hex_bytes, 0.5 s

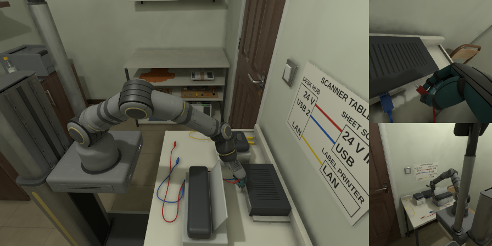R 191 624 472, 10 98 18, 42 12 -90, 6, tips 12 31 104, 20 49 105, 6 49 104. Base. Camera 1494, -1 59 81, 100 2 0

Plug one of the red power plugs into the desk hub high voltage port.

8167D09EF63080BB0DFFF800800800800800800800800800800800800
